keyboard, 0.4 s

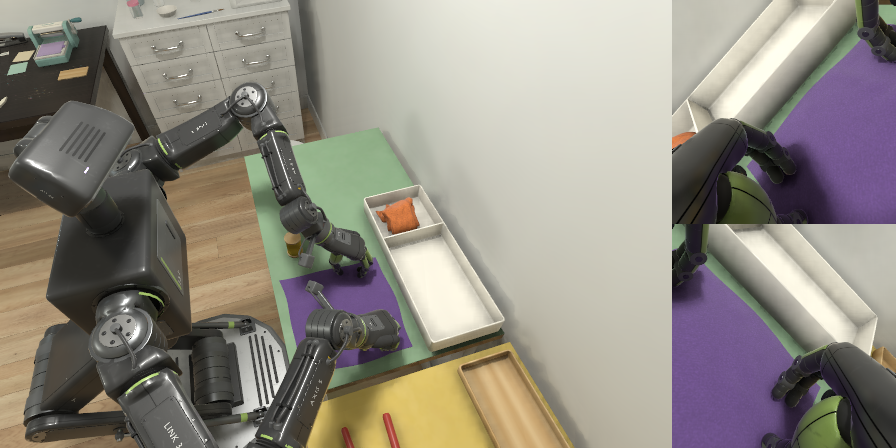R 45 824 368, 1 100 1, 88 -1 48, 32, tips 15 24 124, 23 70 125, 6 71 125, -10 40 66, -21 39 60. L -3 824 549, 0 100 0, -100 0 1, 32, tips 15 -23 124, 24 -70 125, 6 -70 125, -10 -40 66, -21 -39 60. Base. Camera 1619, -3 76 65, 100 5 0

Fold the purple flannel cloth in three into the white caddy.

R> f1 x7 thumb 1 5 0 index 0 -5 0 middle 0 -4 0 L> f1 x10 thumb -1 -6 0 index 0 5 0 middle 0 5 0
